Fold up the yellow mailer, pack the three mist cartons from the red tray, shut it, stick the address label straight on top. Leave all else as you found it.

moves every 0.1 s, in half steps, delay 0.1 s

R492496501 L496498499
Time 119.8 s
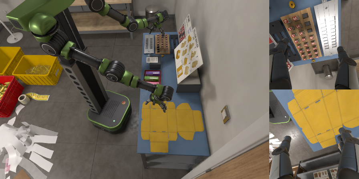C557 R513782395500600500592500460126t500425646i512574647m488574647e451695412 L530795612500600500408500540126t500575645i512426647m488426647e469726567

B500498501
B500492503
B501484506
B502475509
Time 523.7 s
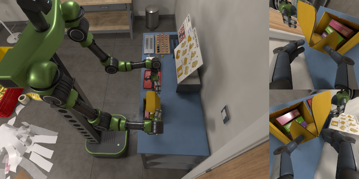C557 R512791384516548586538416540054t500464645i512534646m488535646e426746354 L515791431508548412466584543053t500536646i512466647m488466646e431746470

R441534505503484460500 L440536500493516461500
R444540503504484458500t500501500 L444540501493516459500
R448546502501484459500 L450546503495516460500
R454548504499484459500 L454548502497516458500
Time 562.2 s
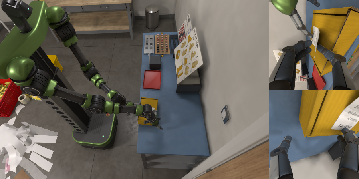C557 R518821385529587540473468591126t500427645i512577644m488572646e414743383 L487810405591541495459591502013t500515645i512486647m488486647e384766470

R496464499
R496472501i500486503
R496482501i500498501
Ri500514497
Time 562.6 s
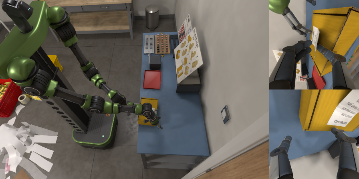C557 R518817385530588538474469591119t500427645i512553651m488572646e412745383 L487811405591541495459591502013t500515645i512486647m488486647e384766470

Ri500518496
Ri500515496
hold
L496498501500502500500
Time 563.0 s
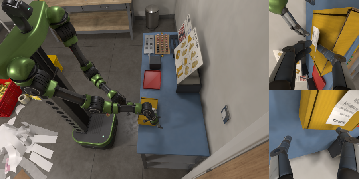C557 R518816385530588538474470592126t500427645i512569648m488572646e411746384 L487810405591541495459591502013t500515645i512486647m488486647e384766470

L487496504500508500500
L481496507500516500500
L474496510500522498500
L470496512502530500500
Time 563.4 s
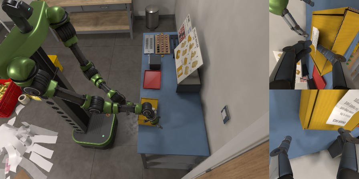C557 R518816385530588538474470592126t500427645i512571647m488572646e411746384 L485810405591541491459591504013t500515645i512486647m488486647e382767472

L466496511501536504500
L464498511503540508500
L464500511502540510500
L470500510503534508500
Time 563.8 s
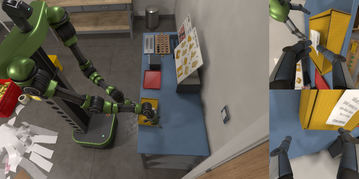C557 R518816385530588538474470592126t500427645i512571647m488572646e411746384 L480810406587543475459590513013t500515645i512486647m488486647e377769479

L483500508501522506500
hold
hold
hold
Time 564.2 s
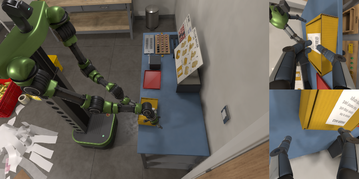C557 R518816385530588538474470592126t500427645i512571647m488572646e411746384 L477810407580547462458588520013t500515645i512486647m488486647e375770482

hold
L482510501502506500500
L469524504502514502500
L464546501503518505500
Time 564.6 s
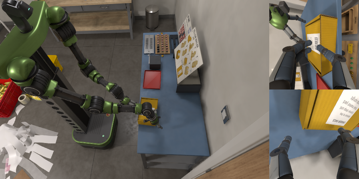C557 R518816385530588538474470592126t500427645i512571647m488572646e411746384 L475811407579547461458588521013t500515645i512486647m488486647e374770482

L472562498503518505500
L484570496501514504500
L497566495
L509548495
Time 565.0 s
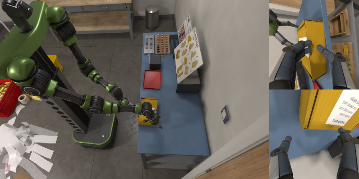C557 R518816385530588538474470592126t500427645i512571647m488572646e411746384 L471821407574550454458587526013t500515645i512486647m488486647e372771484

L515528494
L521512495
L525504498
L527498496
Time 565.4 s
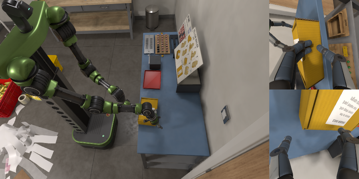C557 R518816385530588538474470592126t500427645i512571647m488572646e411746384 L474827406573550454458587527012t500515645i512486647m488486646e375770483

L529498498m500499500
L525498498
L523498497m500498500
hold
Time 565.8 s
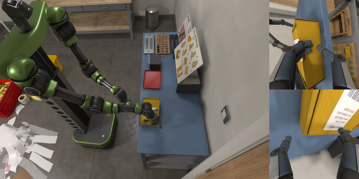C557 R518816385530588538474470592126t500427645i512571647m488572646e411746384 L479827405573550454458587527012t500515645i512486647m488487646e378769480

L504498501m500498501
L485494508
L467486519m500498501
L456468538502496502500
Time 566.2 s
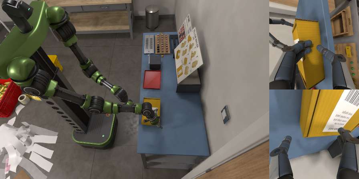C557 R518816385530588538474470592126t500427645i512571647m488572646e411746384 L479826405573550454458587527013t500515645i512486647m488485647e379769480

L457448556504494503500m500501500
L463432571503490505500m500501500
L472428583503488505500
L484434595501486504500
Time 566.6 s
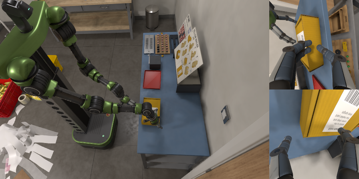C557 R518816385530588538474470592126t500427645i512571647m488572646e411746384 L472818415574552457455585526013t500515645i512486647m488486647e372771486

L497442603501484504500
L504450608502484502500
L508452608502482502500
L508454608502482502500
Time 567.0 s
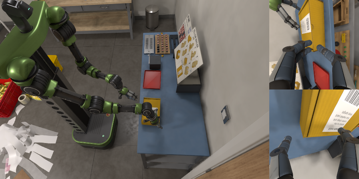C557 R518816385530588538474470592126t500427645i512571647m488572646e411746384 L472808432576554464451584523013t500515645i512486647m488486647e365772492

L508452608502482502500
L508454610502482502500
L508454608502482502500
L508454608502482502500
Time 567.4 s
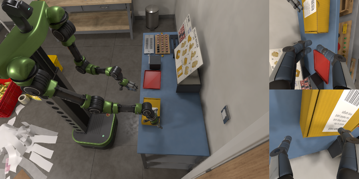C557 R518816385530588538474470592126t500427645i512571647m488572646e411746384 L473801450578556472447583519013t500515645i512486647m488486647e361772495

L507456602502482502500
L505468574
L502482539
hold
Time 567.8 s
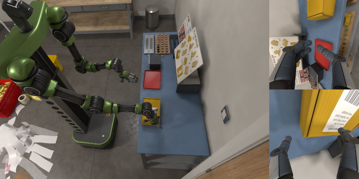C557 R518816385530588538474470592126t500427645i512571647m488572646e411746384 L475794466579557479445582514013t500515645i512486647m488486647e360772496

L498496502500498500500
L498498500
hold
R488498502498504500500
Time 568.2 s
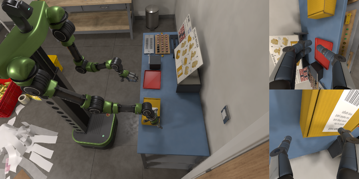C557 R518816385530588538474470592126t500427645i512571647m488572646e411746384 L475794467580557480445582514013t500515645i512486647m488486647e360772496

R471500502496512499500
R455504503494522499500
R445512502496530499500
R451522501496528499500
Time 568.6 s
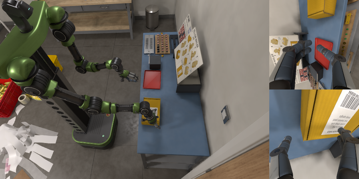C557 R514816385533588533481472594126t500427645i512571647m488572646e407750385 L475794467580557480444582514013t500515645i512486647m488486647e360772496

R470536500
R488536500
R496526501
R496510501
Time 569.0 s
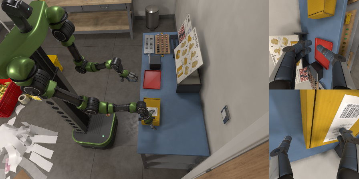C557 R509821385537588529490473596126t500427645i512575645m488572646e401754386 L475794467580557480445582514013t500515645i512486647m488486647e360772496

R493494503i500495502
R490480502i500494502
R485472504i500494502
R477476503i500495502
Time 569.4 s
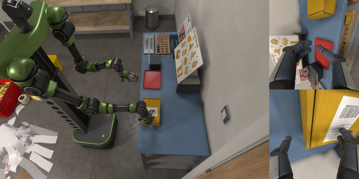C557 R509820385536589529491472596126t500427645i512573646m488572646e401754386 L475794467580557480444582514013t500515645i512486647m488486647e360772496

R473490504i500499500
R473512502500500500500i500501499
R484532502i500502499
R492534501
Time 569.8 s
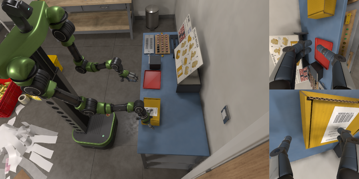C557 R505819386536589529490473596126t500427645i512571647m488572646e397757386 L475794467580557480445582514013t500515645i512486647m488486647e360772496

R496524501i500501500
R494510501
R493492503
R490480502i500494503
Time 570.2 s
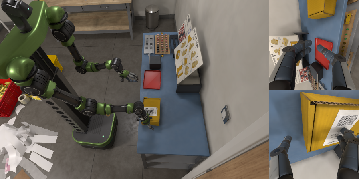C557 R504821385536588530491471595126t500427645i512576644m488572646e397757386 L475794466580557480445582514013t500515645i512486647m488486647e360772496

R485470504i500493503
R477476503
R473490502i500499500
R473512502i500501499
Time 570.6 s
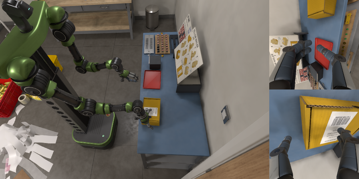C557 R502818386536589529490473596126t500427645i512570647m488572646e394759386 L475794467580557480444582514013t500515645i512486647m488486647e360772496

R484530502i500502499
R491534503
R496526501i500501500
R496510501
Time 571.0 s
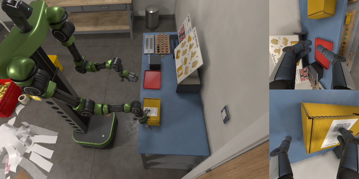C557 R500821386536588529490472596126t500427645i512575645m488572646e391760386 L475794467580557480445582514013t500515645i512486647m488486647e360772496

R494492501
R490478502i500494503
R485470504i500493503
R479476503
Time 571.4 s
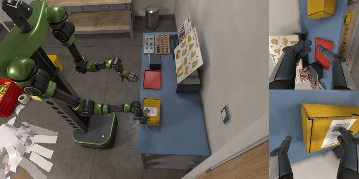C557 R499820386536589529491472596126t500427645i512573646m488572646e391761386 L475794467580557480444582514013t500515645i512486647m488486647e360772496

R475490502i500499500
R478512501i500501499
R486532502i500502499
R494536501
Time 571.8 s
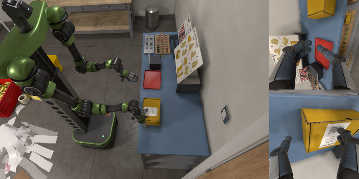C557 R496819387536589529490473596126t500427645i512571647m488572646e387763387 L475794467580557480445582514013t500515645i512486647m488486647e360772496

hold
R496508501
R494492501
R493474503i500494503
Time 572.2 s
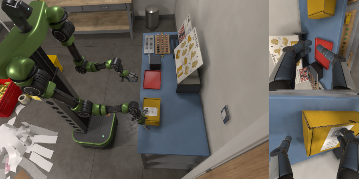C557 R495821386536588530491471595126t500427645i512576644m488572646e387763386 L475794466580557480445582514013t500515645i512486647m488486647e360772496

R496460501i500494503
R498456502
Ri500499500
Ri500501499
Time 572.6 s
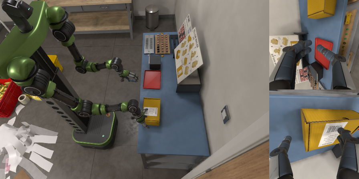C557 R495816387536589529490473596126t500427645i512570647m488572646e387763387 L475794467580557480445582514013t500515645i512486647m488486647e360772496

hold
hold
Ri500501500
R498494498 Lt500504500i500496500m500496500
R497474492498502500500 Lt500513500i500487500m500487500
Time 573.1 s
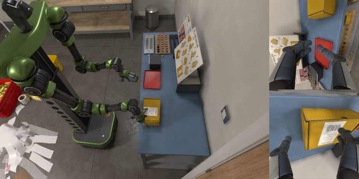C557 R495815387536589529490473596126t500427645i512572646m488572646e387763387 L475794467580557480444582514013t500516645i512486647m488486647e360772496

R497452479496504497500 Lt500520500i500480500m500480500
R493436452490508497500 Lt500525500i500475500m500475500
R491432424484512496500 Lt500519500i500480500m500480500
R490432405481516495500
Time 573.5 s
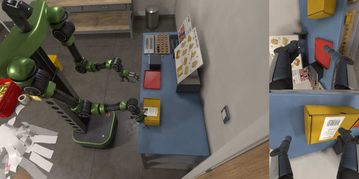C557 R495808382538589525493476597126t500427645i512572646m488572646e386763386 L475794467580557480445582514058t500538646i512464647m488464647e360772496

R489430397479518493500
R489430395477520493500
R489430397477520493500
R491430398477520495500
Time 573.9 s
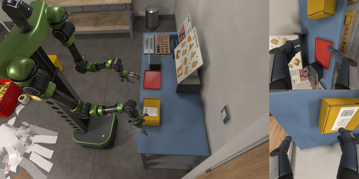C557 R493796365543590510502488599126t500427645i512572646m488572646e386763383 L475794466580557480445582514073t500545646i512456647m488456647e360772496

R490434402479518495500
R492452430484512496500
hold
R498490490496502499500
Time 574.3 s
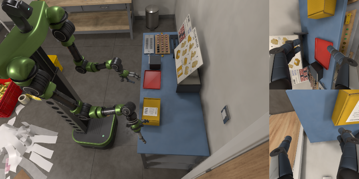C557 R492787350546589496511499599126t500427645i512572646m488572646e387763381 L475794466580557480445582514073t500545646i512455647m488456647e360772496

hold
hold
hold
hold
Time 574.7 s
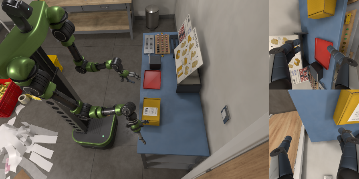C557 R492786349546589495512500599126t500427645i512572646m488572646e387763381 L475794467580557480445582514073t500545646i512455647m488456647e360772496

hold
hold
hold
hold
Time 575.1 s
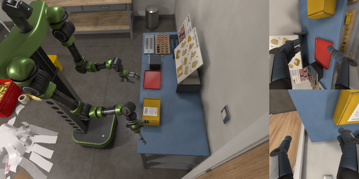C557 R492786349546589495512500599126t500427645i512572646m488572646e387763381 L475794466580557480445582514073t500545646i512455647m488456647e360772496

hold
hold
hold
hold
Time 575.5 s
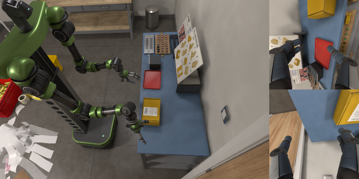C557 R492786349546589495512500599126t500427645i512572646m488572646e387763381 L475794466580557480445582514073t500545646i512455647m488456647e360772496

done
